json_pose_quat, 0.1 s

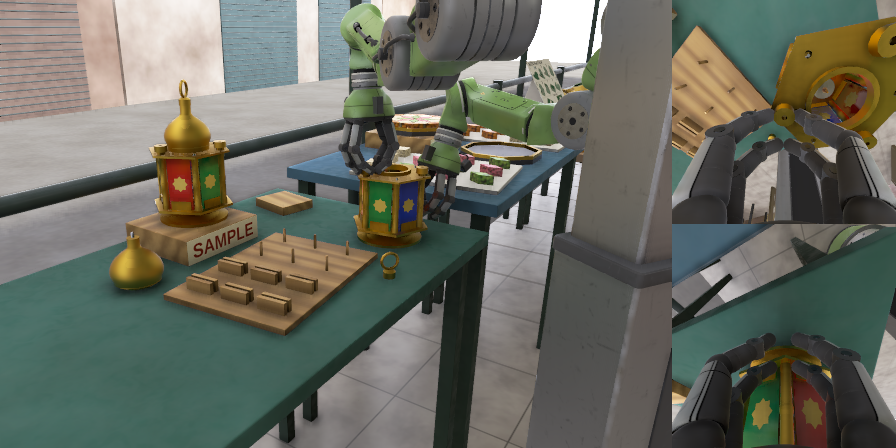R 491 -45 41, -7 37 -93, -98 -18 0, 16, tips 19 -16 146, 18 16 147, -18 17 147, -18 -16 146. L 443 111 162, -13 0 -99, 0 -100 0, 19, tips 19 17 147, 18 -18 147, -18 -8 143, -18 8 143. Base. Camera -495 582 422, 87 -37 -34, -39 -92 0
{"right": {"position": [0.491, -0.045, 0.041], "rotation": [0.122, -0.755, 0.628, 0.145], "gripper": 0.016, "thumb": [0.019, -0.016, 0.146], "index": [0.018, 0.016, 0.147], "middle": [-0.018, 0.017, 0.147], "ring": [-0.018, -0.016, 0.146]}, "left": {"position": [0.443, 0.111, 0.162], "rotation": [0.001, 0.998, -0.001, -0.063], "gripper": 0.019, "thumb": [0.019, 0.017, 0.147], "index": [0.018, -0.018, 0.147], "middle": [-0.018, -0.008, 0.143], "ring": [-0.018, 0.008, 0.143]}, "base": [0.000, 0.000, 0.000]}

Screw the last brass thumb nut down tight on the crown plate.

{"right": {"position": [0.490, -0.044, 0.034], "rotation": [0.119, -0.755, 0.629, 0.141], "middle": [-0.018, 0.021, 0.150], "ring": [-0.018, -0.017, 0.147]}, "left": {"position": [0.443, 0.112, 0.164], "rotation": [0.001, 0.998, 0.004, -0.064], "gripper": 0.021, "thumb": [0.019, 0.019, 0.147], "index": [0.018, -0.019, 0.147], "middle": [-0.018, -0.009, 0.143], "ring": [-0.018, 0.009, 0.143]}}
